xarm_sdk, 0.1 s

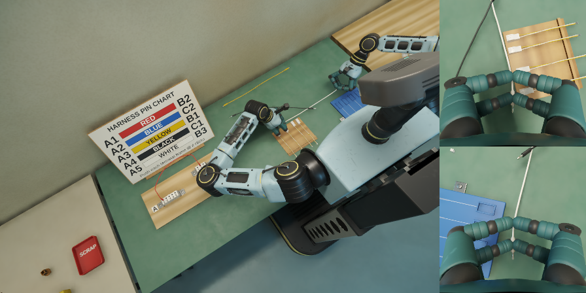R 348 -273 44, -11 51 -85, 97 22 1, 0, tips 19 -6 109, 19 7 109, -19 7 109, -19 -7 109. L 348 35 45, -12 -52 -85, -97 24 -1, 0, tips 19 6 109, 19 -7 108, -19 -7 109, -19 7 109. Base. Camera -23 435 1056, 39 -11 -92, -51 -85 -12
right.set_servo_cartesian([348.3, -273.0, 43.9, 179.6, -31.5, 103.0])
right.set_gripper_position(0)
right.move_thumb(18.6, -6.1, 108.7)
right.move_index(18.6, 7.1, 108.7)
right.move_middle(-18.6, 6.8, 108.9)
right.move_ring(-18.6, -6.7, 108.8)
left.set_servo_cartesian([348.5, 34.5, 44.7, -179.6, -32.1, -104.2])
left.set_gripper_position(0)
left.move_thumb(18.6, 6.2, 108.6)
left.move_index(18.6, -6.9, 108.4)
left.move_middle(-18.6, -6.6, 108.9)
left.move_ring(-18.6, 6.8, 109.0)
base.move(0.0, 0.0, 0.0)

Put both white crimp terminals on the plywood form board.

right.set_servo_cartesian([324.2, -271.9, 73.4, 179.9, -32.0, 103.7])
right.move_thumb(18.6, -4.4, 108.2)
right.move_index(18.6, 5.8, 107.8)
right.move_middle(-18.6, 4.3, 107.4)
right.move_ring(-18.6, -4.2, 107.3)
left.set_servo_cartesian([325.8, 35.3, 73.4, -179.7, -32.2, -104.4])
left.move_thumb(18.6, 5.2, 108.4)
left.move_index(18.6, -5.7, 108.1)
left.move_middle(-18.6, -4.7, 107.8)
left.move_ring(-18.6, 4.8, 107.8)
